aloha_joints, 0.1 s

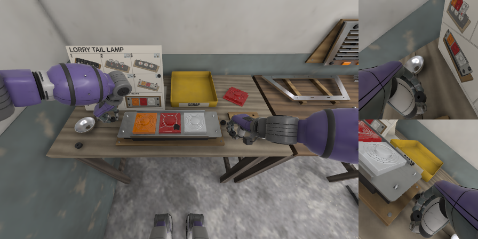R joints 95 71 -119 126 -158 44 -104, 389 -234 24, 0 0 -100, 98 22 0, 18, tips 17 30 124, 24 63 125, 6 63 125, -10 43 56. L joints 97 41 -112 86 68 -95 153, 465 315 23, -1 0 -100, 22 -97 0, 18, tips 15 -29 124, 24 -63 125, 6 -62 124, -10 -43 56. Torso joints 506. Base. Head 0 54. Camera 113 0 511, 58 0 -81, 0 -100 0
[1.693, 0.717, -1.954, 1.499, 1.190, -1.666, 2.677, 0.19, 0.015, -0.029, 0.124, 0.024, -0.063, 0.125, 0.006, -0.062, 0.124, -0.010, -0.043, 0.056, 1.666, 1.246, -2.079, 2.198, -2.766, 0.765, -1.822, 0.19, 0.017, 0.030, 0.124, 0.024, 0.063, 0.125, 0.006, 0.063, 0.125, -0.010, 0.043, 0.056, 0.506, 0.000, 0.000, 0.000, -0.001, 0.948]

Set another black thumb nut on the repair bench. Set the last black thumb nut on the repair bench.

[1.647, 0.691, -1.964, 1.452, 1.171, -1.624, 2.686, 0.04, 0.018, -0.050, 0.117, 0.022, -0.052, 0.122, 0.005, -0.054, 0.122, -0.010, -0.042, 0.056, 1.583, 1.212, -2.062, 2.145, -2.852, 0.740, -1.764, 0.03, 0.019, 0.050, 0.117, 0.022, 0.054, 0.122, 0.006, 0.054, 0.121, -0.010, 0.043, 0.056, 0.507, 0.000, 0.000, 0.000, -0.001, 0.946]
